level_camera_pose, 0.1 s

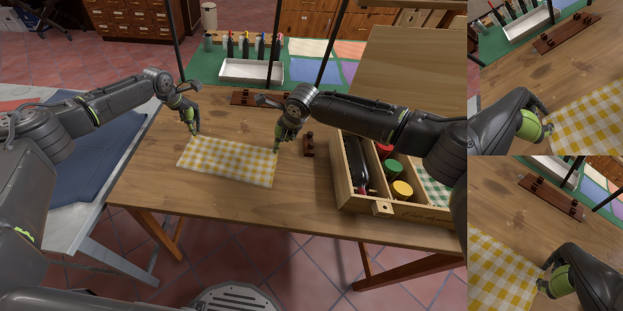R 141 504 459, -17 95 -26, 25 30 92, 9, tips 15 30 125, 15 64 125, 7 43 74, -10 40 66, -22 39 59. L -134 501 536, 16 93 -33, -24 -29 -93, 8, tips 15 -30 124, 16 -63 125, 6 -43 74, -10 -40 66, -21 -39 60. Base. Head 8 50. Camera 535, 0 77 64, 100 0 0
R535626365483595474525530592009t500500500i500500500m500500500r500500500l500500500 L466625384516593467476471407008t500500500i500500500m500500500r500500500l500500500 B500500500 E500500

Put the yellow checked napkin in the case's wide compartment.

R536624366483595474525530592009 L467624385516593467476471407008
